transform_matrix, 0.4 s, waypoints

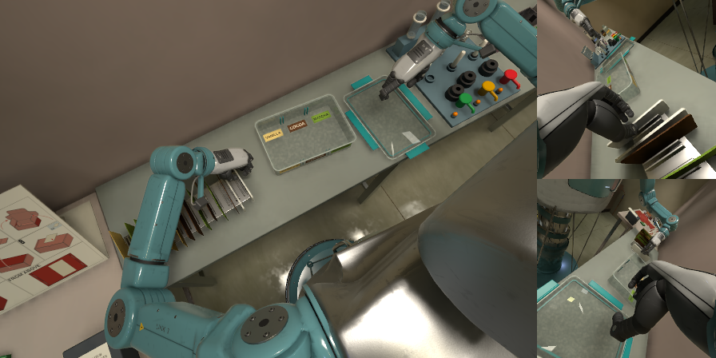R 429 -235 141, 0 0 -100, -8 100 0, 36, tips 15 12 112, 15 82 113, 6 44 74. L 429 199 55, 1 -2 -100, -15 99 -2, 14, tips 15 -32 124, 21 -62 125, 4 -62 125. Base. Camera 134 204 786, 32 -9 -94, -40 -91 -5
right matrix: -0.997 -0.077 0.000 0.429 -0.077 0.997 0.003 -0.235 0.000 0.003 -1.000 0.141; gripper: 0.036; thumb: 0.015 0.012 0.112; index: 0.015 0.082 0.113; middle: 0.006 0.044 0.074
left matrix: -0.989 -0.147 0.006 0.429 -0.147 0.989 -0.023 0.199 -0.002 -0.023 -1.000 0.055; gripper: 0.014; thumb: 0.015 -0.032 0.124; index: 0.021 -0.062 0.125; middle: 0.004 -0.062 0.125
base: 0.000 0.000 0.000

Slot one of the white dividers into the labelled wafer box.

right matrix: -0.997 -0.077 -0.001 0.429 -0.077 0.997 0.003 -0.235 0.000 0.003 -1.000 0.141; gripper: 0.037; middle: 0.006 0.044 0.075
left matrix: -0.989 -0.147 0.006 0.429 -0.147 0.989 -0.025 0.199 -0.003 -0.026 -1.000 0.044; gripper: 0.015
